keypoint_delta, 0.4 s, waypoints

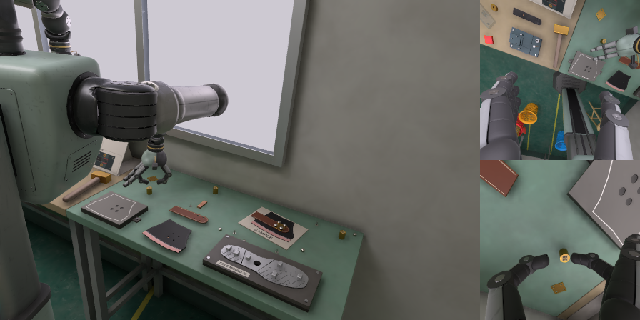R -291 641 1105, -9 100 -4, -95 -10 -31, 30, tips 0 -25 129, 23 100 131, 0 23 131, -23 100 131. L -554 307 1068, 0 100 0, 98 0 -19, 126, tips 0 76 145, 23 -74 147, 0 -74 147, -23 -74 147. Base. Camera 701, 3 42 91, 100 -8 0

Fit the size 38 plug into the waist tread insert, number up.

R474508524505500504495499507t500500500i500503497m500500500r500502498 L500500500 B500500500
